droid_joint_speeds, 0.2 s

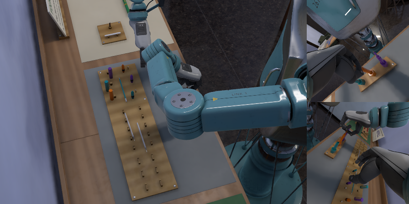R joints 74 2 -54 37 86 -88 -85, 545 -28 146, 0 0 -100, -37 93 0, 45, tips 15 17 124, 21 77 125, 4 77 125. L joints 86 23 -102 87 -59 74 85, 370 60 120, 0 1 -100, 87 50 0, 0, tips 19 -39 105, 20 -49 106, 6 -44 71. Torso joints 355. Base. Camera 285 791 1097, 15 -55 -82, -96 -27 0

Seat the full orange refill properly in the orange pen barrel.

[0.00, 0.01, 0.00, 0.02, 0.00, 0.00, 0.01, 0.53, 0.000, 0.000, 0.000, 0.000, 0.000, 0.000, 0.000, 0.000, 0.000, 0.01, 0.00, 0.00, 0.00, 0.00, 0.00, 0.01, 1.00, 0.001, -0.005, 0.001, 0.002, 0.008, -0.001, 0.000, -0.001, -0.005, 0.001, 0.000, 0.000, 0.00]
